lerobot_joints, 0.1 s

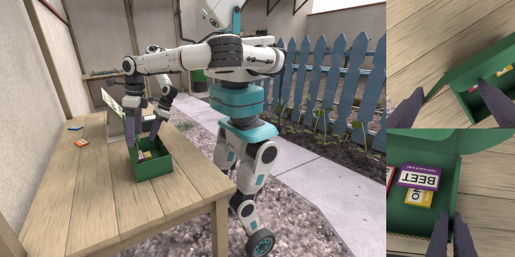R joints 100 27 -128 120 -133 63 -70, 469 -121 73, 50 -1 -86, -1 -100 0, 9. L joints 101 27 -101 83 -85 75 -148, 566 108 203, 18 -9 -98, -40 -92 1, 95. Torso joints 380. Base. Camera 616 808 510, -35 -85 -40, -91 41 -8
{"right_j1.pos": 100.3, "right_j2.pos": 27.5, "right_j3.pos": -127.8, "right_j4.pos": 120.2, "right_j5.pos": -133.3, "right_j6.pos": 63.5, "right_j7.pos": -69.5, "right_grip.pos": 7, "left_j1.pos": 101.4, "left_j2.pos": 26.7, "left_j3.pos": -101.3, "left_j4.pos": 82.8, "left_j5.pos": -84.9, "left_j6.pos": 75.3, "left_j7.pos": -147.8, "left_grip.pos": 74, "t1.pos": 379.9, "forward.pos": 0.0, "left.pos": 0.0, "turn_left.pos": 0.0}

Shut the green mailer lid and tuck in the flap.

{"right_j1.pos": 100.4, "right_j2.pos": 27.6, "right_j3.pos": -127.8, "right_j4.pos": 120.3, "right_j5.pos": -133.2, "right_j6.pos": 63.2, "right_j7.pos": -69.9, "right_grip.pos": 5, "left_j1.pos": 102.8, "left_j2.pos": 24.8, "left_j3.pos": -103.2, "left_j4.pos": 81.4, "left_j5.pos": -82.8, "left_j6.pos": 77.0, "left_j7.pos": -143.4, "left_grip.pos": 59, "t1.pos": 379.6, "forward.pos": 0.1, "left.pos": 0.0, "turn_left.pos": 0.0}
